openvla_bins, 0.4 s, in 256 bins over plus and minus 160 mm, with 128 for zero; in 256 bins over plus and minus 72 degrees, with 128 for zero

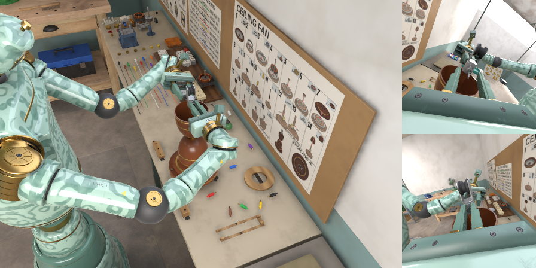R -22 -94 1149, -44 -64 63, 90 -30 32, 10. L -49 -131 1199, 37 64 -67, -89 3 -46, 38. Base. Camera 1103, -1 -72 -70

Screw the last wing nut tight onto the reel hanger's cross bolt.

128 128 128 128 128 128 0 127 128 128 121 115 141 87 128 128 128
